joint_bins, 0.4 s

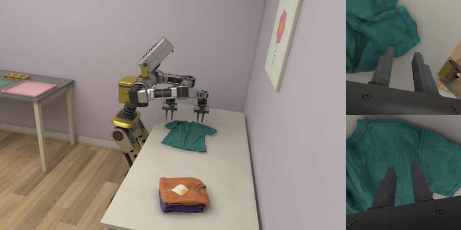R joints 101 -5 -114 66 -70 73 -33, 471 66 844, 0 -1 -100, 99 15 0, 22. L joints 87 16 -93 130 -95 89 31, 242 12 853, 0 0 -100, -99 -13 0, 27. Torso joints 334. Base. Camera 530 -1844 1735, -13 90 -41, 98 18 8

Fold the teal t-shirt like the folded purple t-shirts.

117 109 126 101 128 129 135 51 126 124 125 125 125 127 133 63 128 128 128 128
